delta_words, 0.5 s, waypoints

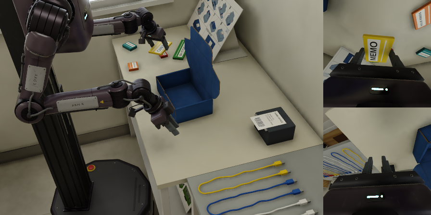R -26 964 1022, 50 87 0, 0 0 100, 26. L -87 978 1625, 26 92 30, -85 7 52, 73. Base. Camera 1099, -5 64 76, 100 8 0

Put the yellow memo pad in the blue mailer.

R right 0 L right 57 near 190 tipnear 1 cw 29 tipleft 2 close 11 B500500500
